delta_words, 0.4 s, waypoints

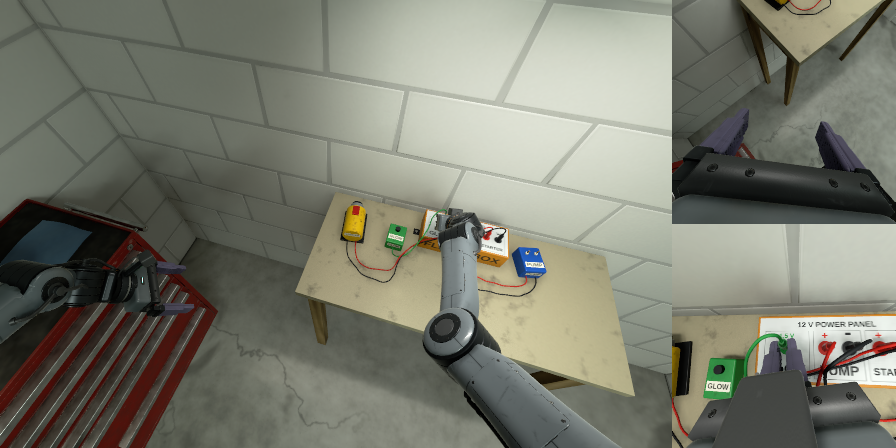R 354 803 551, 9 77 64, 99 0 -13, 11. L -375 691 275, 48 82 29, 40 9 -91, 94. Base. Camera 921, 0 83 56, 100 0 0

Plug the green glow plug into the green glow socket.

R down 5 near 2 tipaway 0 close 11 L right 0 B500500500
